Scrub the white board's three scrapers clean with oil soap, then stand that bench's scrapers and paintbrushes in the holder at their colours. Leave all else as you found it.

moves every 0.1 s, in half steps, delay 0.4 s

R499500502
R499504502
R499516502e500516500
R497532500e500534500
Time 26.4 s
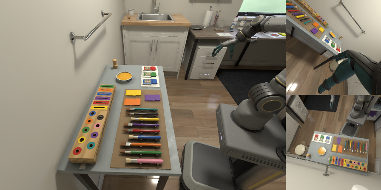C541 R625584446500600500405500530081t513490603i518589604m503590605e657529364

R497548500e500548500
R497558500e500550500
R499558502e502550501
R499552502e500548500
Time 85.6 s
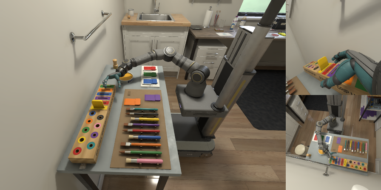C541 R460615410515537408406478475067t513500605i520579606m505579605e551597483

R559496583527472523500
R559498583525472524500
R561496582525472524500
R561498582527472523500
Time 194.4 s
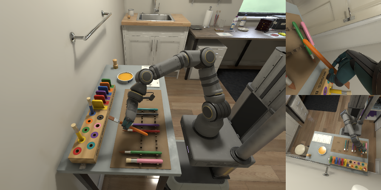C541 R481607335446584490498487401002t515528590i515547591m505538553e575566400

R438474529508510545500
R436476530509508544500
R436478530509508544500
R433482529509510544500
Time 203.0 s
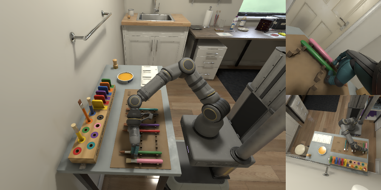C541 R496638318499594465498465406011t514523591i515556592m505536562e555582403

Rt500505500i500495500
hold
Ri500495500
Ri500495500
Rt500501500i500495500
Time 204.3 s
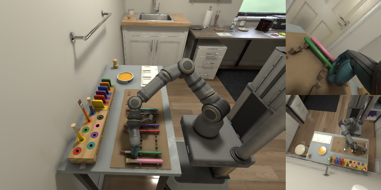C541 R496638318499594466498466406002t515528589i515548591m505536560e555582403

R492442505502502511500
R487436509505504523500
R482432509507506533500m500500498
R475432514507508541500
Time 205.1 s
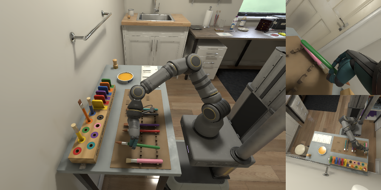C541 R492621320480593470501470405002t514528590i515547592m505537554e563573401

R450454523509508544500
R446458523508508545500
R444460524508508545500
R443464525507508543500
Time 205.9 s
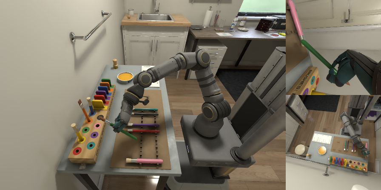C541 R473602328429569484506482402002t514528590i515547592m505537553e569569402

R435482525508508545500
R433486525508508545500
R430488524509508544500
R429490522509508544500
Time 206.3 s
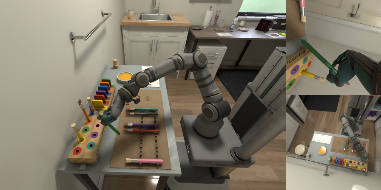C541 R460596333412547491504489401002t514528590i515547592m505537553e566572403

R429492520508508542500
R434498516506508534500
R444502513504506524500
R466512506
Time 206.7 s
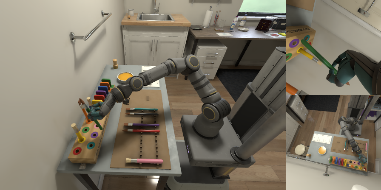C541 R447593338402521498502496400002t514528590i515547592m505537553e559580406

R485520503
R497522499
R500520500
hold
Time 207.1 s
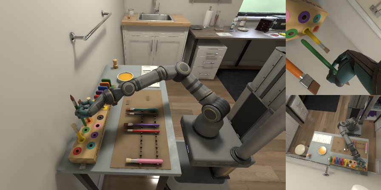C541 R436593340400504502498498400002t514528590i515547592m505537553e551590406

hold
R501500502
hold
hold
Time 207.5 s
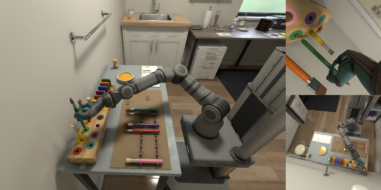C541 R436597340400504502498499400002t514528590i515547592m505537553e550592406

R500504500
R500512500501500502500
R500520500
R500524500
R502518499
hold
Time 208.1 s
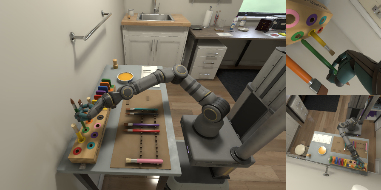C541 R436598340400503502498499400002t514528590i515547592m505537553e550593407

hold
hold
R499518503
R499536503
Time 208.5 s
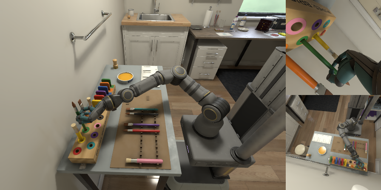C541 R436601340400503502498499400002t514528590i515547592m505537553e549595407

R499548503
R500546500
R500532500
hold
hold
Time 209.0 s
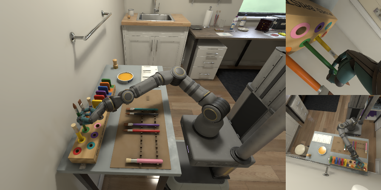C541 R436604340400503502498499400002t514528590i515547592m505537553e549597408

hold
R502498499499500498500t501505498i501495497
R503498501t500502499i500498499
R510498501t500499500i500501500
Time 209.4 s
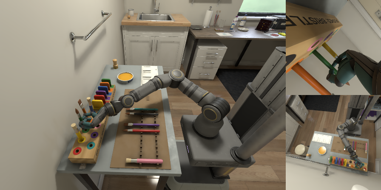C541 R436611340400503502498499400002t514528590i515547592m505537553e548602409

R517496501501500497500t500498500
R532494501501500494500t500498500i500502500
R544492502502502492500t500496500i499506500m500500501
R554492503503502479500t500497500i499506500m500499505
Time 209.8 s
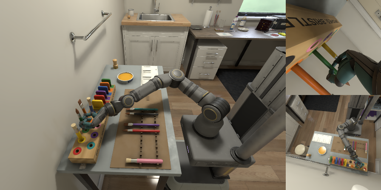C541 R436611340400504502498499400003t514527590i515548592m505537553e549601409

R559492502504504466500t500499500i499505500m500499506
R560494504506506458500m500499506
R560498504505506456500m500500505
R558498505504506455500
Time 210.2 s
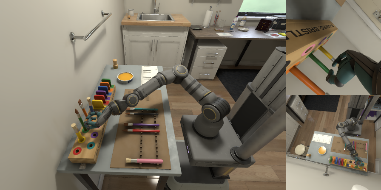C541 R444610341401510503497500400008t514524590i515552592m505537555e555591410

R557500503506506453500
R555500505507506455500e549436440
R555504505507506455500
R557506506507506455500
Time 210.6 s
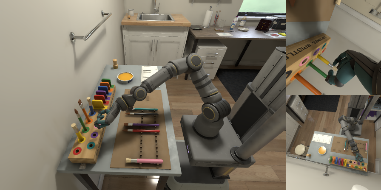C541 R455610342407536507494504400009t514524590i514555592m505536561e566572402

R554506506507506455500
R553508508505506456500
R552510507505506456500
R552514507507506455500
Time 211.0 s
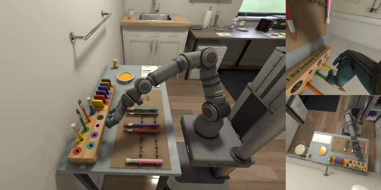C541 R467611342422561512492510401009t514524590i514555592m505536562e574562392

R551516505507506455500
R550518508506506453500
R550520508504506455500
R548524507505506456500
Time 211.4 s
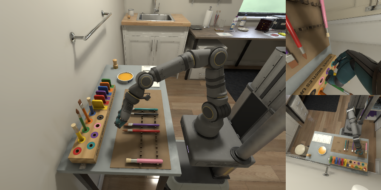C541 R477614344442580518492516402009t514524590i514555592m505536562e577558385

R545530507507506455500
R540534507507506455500
R535540506505506456500
R527544504504504466500
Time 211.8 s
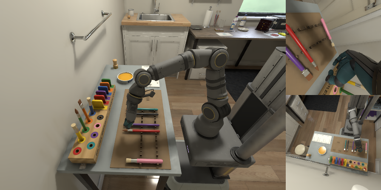C541 R486617345465591522494521402009t514524590i514555592m505536562e576558383

R518544502503502475500
R510530501503502486500
hold
hold
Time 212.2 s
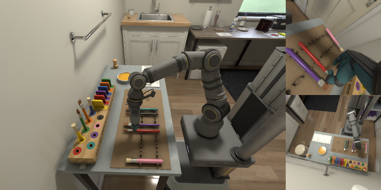C541 R495626346494596527497526404009t514524590i514555592m505536562e569561384

hold
hold
hold
R498520501t500498501i500501500
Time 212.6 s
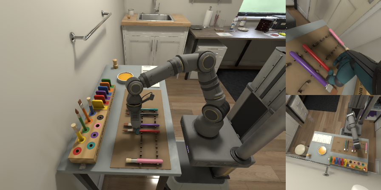C541 R497629346501596528498528404009t514524590i514555592m505536562e566562385

R498540501
R498550501
R500542500
R501524502
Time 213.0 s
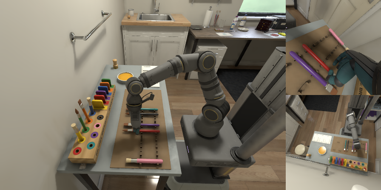C541 R497630346500596528498528404009t514524590i514555592m505536562e566562385

R501510502
hold
hold
Rt500502500i500499500
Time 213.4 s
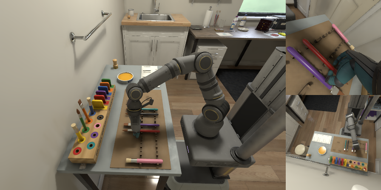C541 R497638346501596528498528404011t514523591i514556592m505536562e564564386

Rt500505500i500495500
hold
Ri501495500
Ri501495500
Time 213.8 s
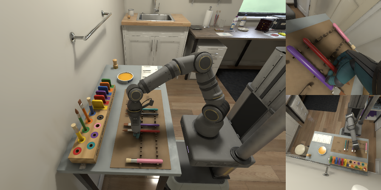C541 R497638346500596528498528404011t514523591i514556592m505536562e564564386

Rt500501500i501495500
Rt500502499i500499499
Rt500498499i500498499
Rt501501498i501496497m500500499
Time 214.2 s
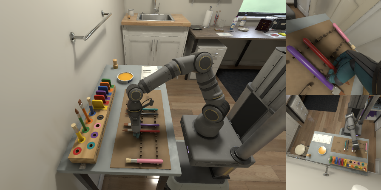C541 R497638346500596528498528404004t514527591i515551592m505536562e564564386

Rt501504498i501493497m500500497
Rt501505497i501493496
R498486501t500506498i501493497m500500497
R498470501i501493497m500500497
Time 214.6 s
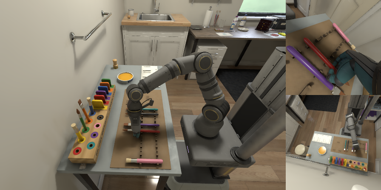C541 R497638346500596528498528404004t514527590i515550592m505536562e564564386

R494452499498498504500
R492444495498498508500m500500497
R487436492496496519500
R482432488496496531500m500500498
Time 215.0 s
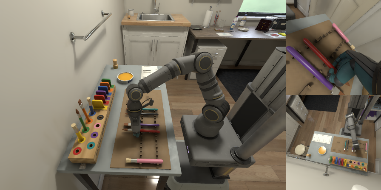C541 R497636346500596528498528404001t515528590i515547591m505537558e564564385

R477432484495494539500
R470434479494494542500m500501498
R463438476493494545500
R457442473493494545500
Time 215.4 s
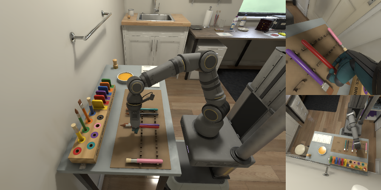C541 R494625345489596526497526403001t514528590i515547592m505537555e570560383

R453448471493494545500
R449452469493494545500
R446456468493494545500
R445460467493494545500
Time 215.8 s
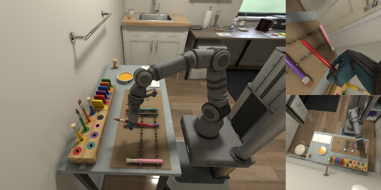C541 R488614341465591522494521402002t514528590i515547592m505537553e576557380

R441466467493494545500
R439468465493494545500
R438472466493494545500
R435474466493496545500
